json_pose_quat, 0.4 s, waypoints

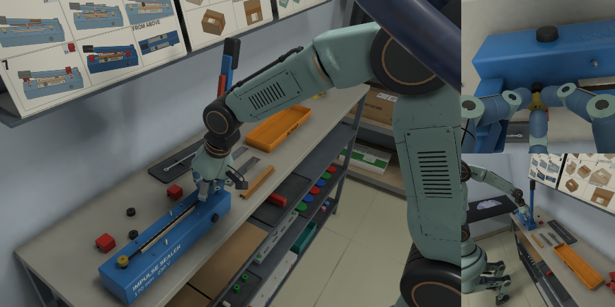R 472 -4 932, 29 -4 -96, 59 79 14, 12, tips 0 -15 145, 13 4 144, -11 7 144. Base. Camera 51 494 1489, 47 -68 -57, -82 -58 1
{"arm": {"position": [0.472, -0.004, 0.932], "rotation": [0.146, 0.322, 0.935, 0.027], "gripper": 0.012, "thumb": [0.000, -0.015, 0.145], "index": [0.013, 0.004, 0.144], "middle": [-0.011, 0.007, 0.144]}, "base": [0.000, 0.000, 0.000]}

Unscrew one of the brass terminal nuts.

{"arm": {"position": [0.473, -0.004, 0.930], "rotation": [0.142, 0.340, 0.929, 0.027], "gripper": 0.019, "thumb": [0.000, -0.018, 0.145], "index": [0.015, 0.006, 0.144], "middle": [-0.016, 0.010, 0.145]}, "base": [0.000, 0.000, 0.001]}
